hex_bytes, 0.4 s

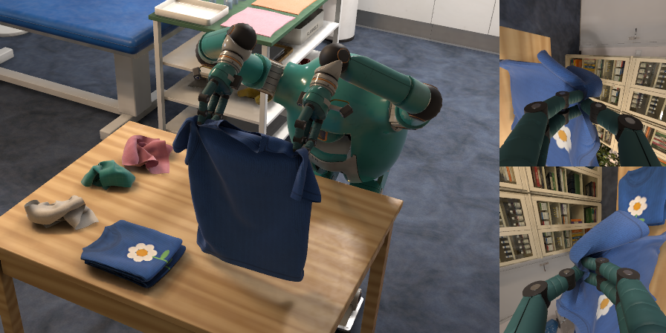R -89 802 1411, -37 57 -73, 26 82 51, 0, tips 0 -6 143, 12 6 145, -12 7 145. L 125 804 1304, -37 58 -72, -27 -81 -52, 0, tips 0 5 142, 12 -7 144, -12 -7 145. Base. Camera 1978, 1 55 84, 100 -2 0

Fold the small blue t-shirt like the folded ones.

7E670A927897808803FFF80080080080080080080080080080F8FA935770800804FED800800800800800800800800800800800800
